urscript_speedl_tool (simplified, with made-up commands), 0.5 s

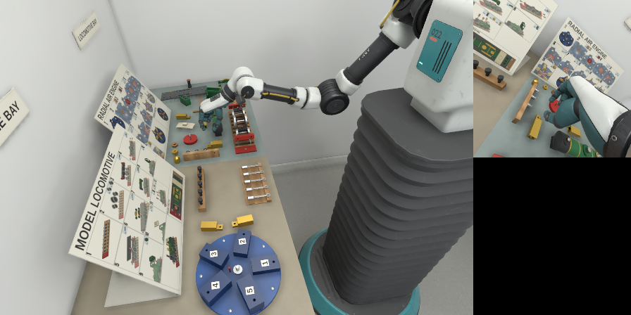R -150 594 825, -22 97 -7, -97 -22 -10, 11, tips 15 28 124, 15 65 126, 7 43 74, -10 40 66, -21 39 60. Base. Camera 1553, -5 67 74, 100 8 0

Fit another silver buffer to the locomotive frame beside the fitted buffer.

speedl(in_tool([0.045, 0.009, 0.092, -0.03, 0.01, 0.00]), a=5)
rq_move(226)
set_thumb([0.000, 0.000, 0.000])
set_index([0.000, 0.000, 0.000])
set_middle([0.000, 0.000, 0.000])
set_ring([0.000, 0.000, 0.000])
set_little([0.000, 0.000, 0.000])
set_base([0.000, 0.000, 0.000])
